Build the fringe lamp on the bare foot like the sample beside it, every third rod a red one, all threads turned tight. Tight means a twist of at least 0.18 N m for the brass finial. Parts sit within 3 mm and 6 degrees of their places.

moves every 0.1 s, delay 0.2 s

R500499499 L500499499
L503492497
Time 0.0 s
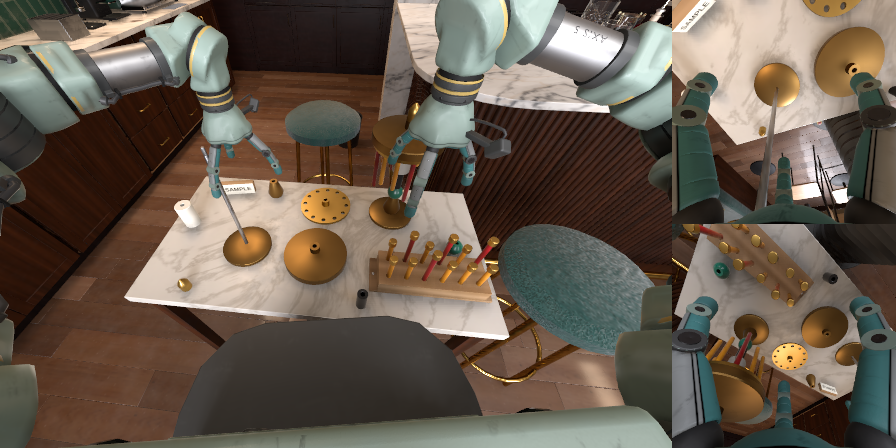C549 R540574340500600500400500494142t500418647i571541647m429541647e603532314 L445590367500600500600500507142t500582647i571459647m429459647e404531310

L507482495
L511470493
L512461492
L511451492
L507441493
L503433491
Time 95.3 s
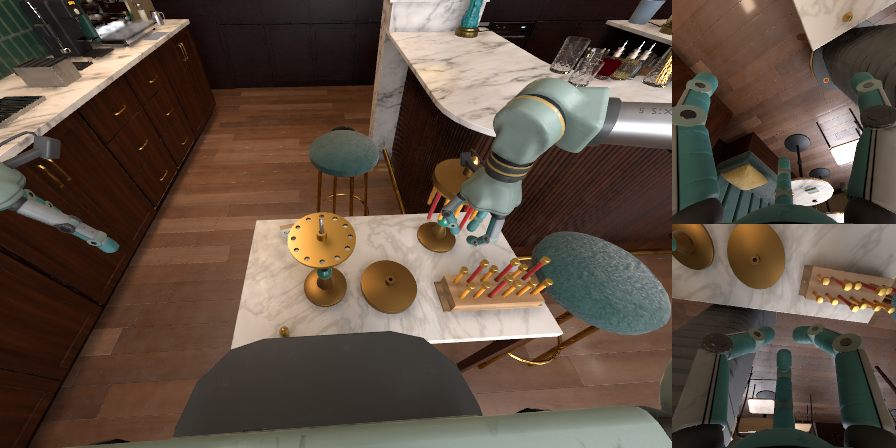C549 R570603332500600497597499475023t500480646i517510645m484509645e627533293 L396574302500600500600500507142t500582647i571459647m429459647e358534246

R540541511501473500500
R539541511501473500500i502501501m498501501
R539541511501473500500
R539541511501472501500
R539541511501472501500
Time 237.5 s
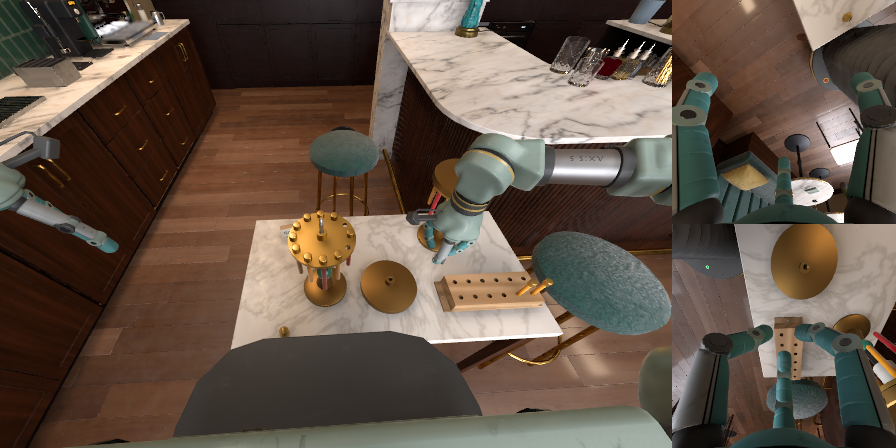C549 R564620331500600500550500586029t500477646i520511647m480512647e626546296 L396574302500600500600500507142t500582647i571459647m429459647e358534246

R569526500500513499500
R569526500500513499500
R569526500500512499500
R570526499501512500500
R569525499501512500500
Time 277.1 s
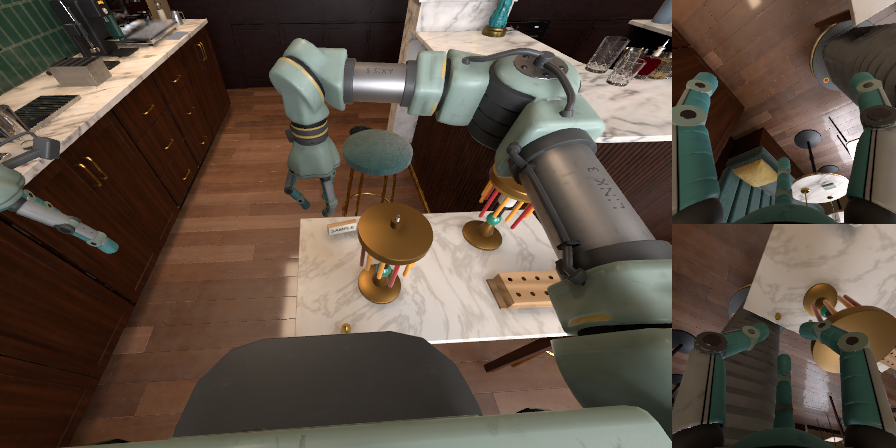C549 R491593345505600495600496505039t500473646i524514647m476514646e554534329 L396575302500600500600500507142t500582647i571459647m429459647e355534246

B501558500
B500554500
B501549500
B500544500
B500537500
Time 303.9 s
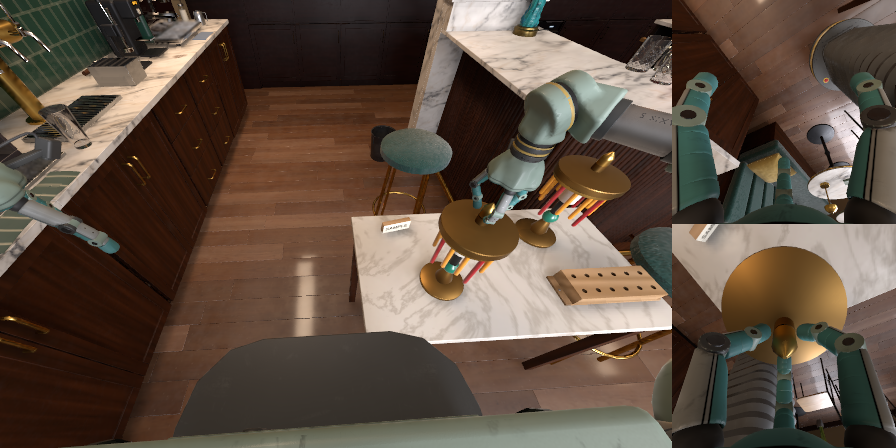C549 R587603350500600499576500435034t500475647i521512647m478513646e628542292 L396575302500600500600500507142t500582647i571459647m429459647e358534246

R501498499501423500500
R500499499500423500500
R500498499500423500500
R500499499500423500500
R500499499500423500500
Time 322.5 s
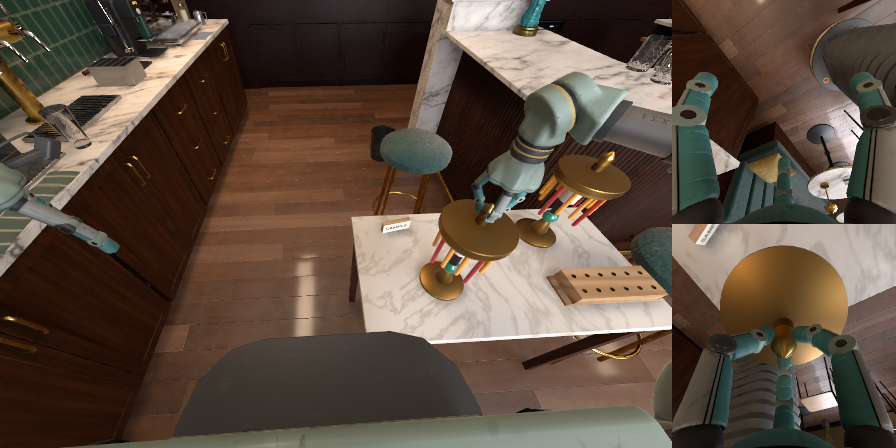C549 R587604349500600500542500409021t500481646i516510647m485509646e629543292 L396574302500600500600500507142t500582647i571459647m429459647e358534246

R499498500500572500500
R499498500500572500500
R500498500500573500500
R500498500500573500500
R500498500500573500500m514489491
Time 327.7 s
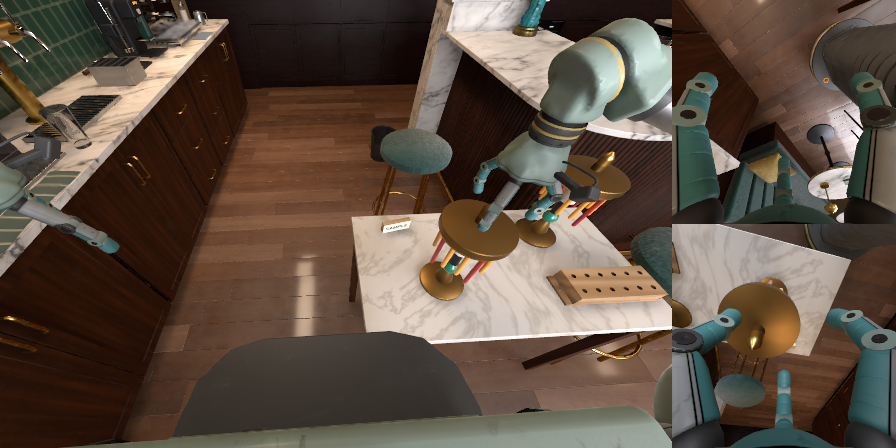C549 R575585330500600500403500525100t500442647i550529647m450529647e630544290 L396574302500600500600500507142t500582647i571459647m429459647e358534246

R486499475
R493499486
hold
hold
hold
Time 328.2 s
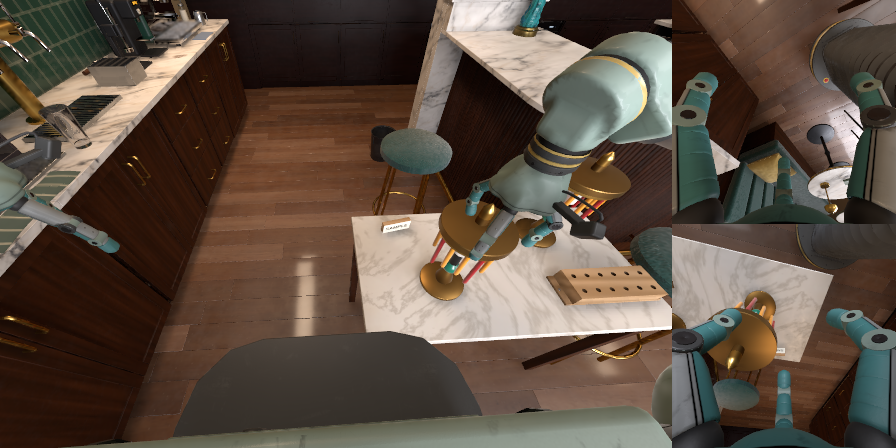C549 R568585318500600500403500525100t500442647i550529647m450529647e630544291 L396575302500600500600500507142t500582647i571459647m429459647e358534246

hold
hold
hold
hold
hold
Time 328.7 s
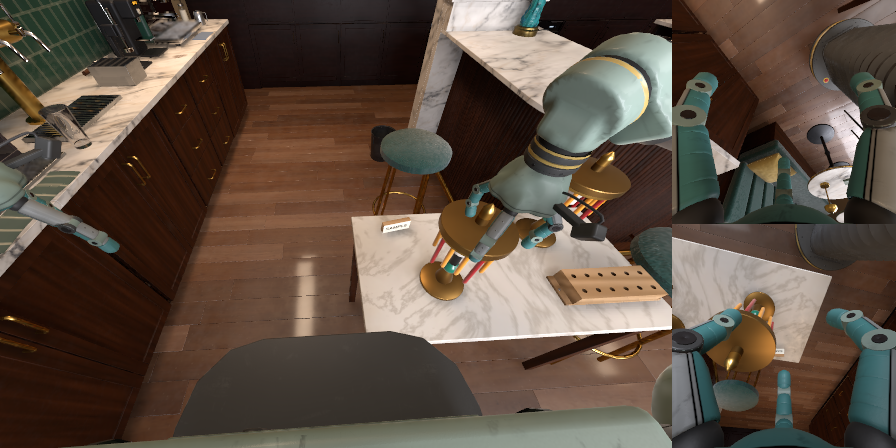C549 R568585318500600500403500525100t500442647i550529647m450529647e630544290 L396575302500600500600500507142t500582647i571459647m429459647e358534246

hold
hold
hold
hold
hold
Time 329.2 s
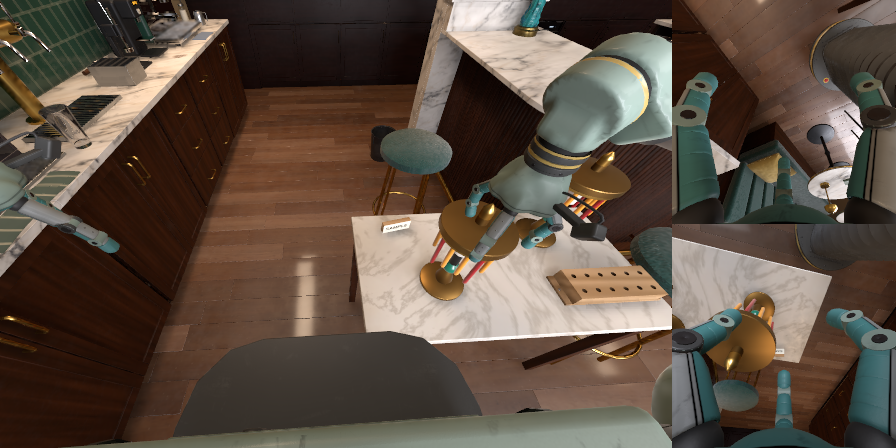C549 R568585318500600500403500525100t500442647i550529647m450529647e630544290 L396575302500600500600500507142t500582647i571459647m429459647e358534246

done
